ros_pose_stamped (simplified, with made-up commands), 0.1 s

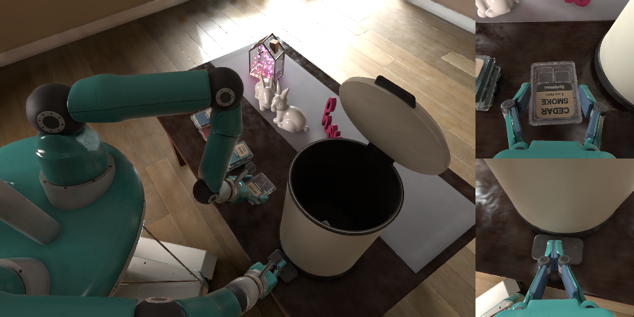R 548 128 33, 42 65 -64, 84 -55 0, 0. L 438 346 64, 49 53 -69, 70 -71 -5, 77. Camera 532 -143 932, -17 56 -81, 97 22 -5
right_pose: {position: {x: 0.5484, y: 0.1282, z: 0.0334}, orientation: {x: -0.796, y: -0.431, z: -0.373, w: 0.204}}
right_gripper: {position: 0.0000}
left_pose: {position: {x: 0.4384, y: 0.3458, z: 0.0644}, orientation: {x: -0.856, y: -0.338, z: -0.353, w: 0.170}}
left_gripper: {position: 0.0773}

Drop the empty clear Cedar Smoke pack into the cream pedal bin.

right_pose: {position: {x: 0.5492, y: 0.1289, z: 0.0274}, orientation: {x: -0.798, y: -0.431, z: -0.370, w: 0.201}}
left_pose: {position: {x: 0.4436, y: 0.3510, z: 0.0902}, orientation: {x: -0.859, y: -0.331, z: -0.354, w: 0.167}}
left_gripper: {position: 0.0750}
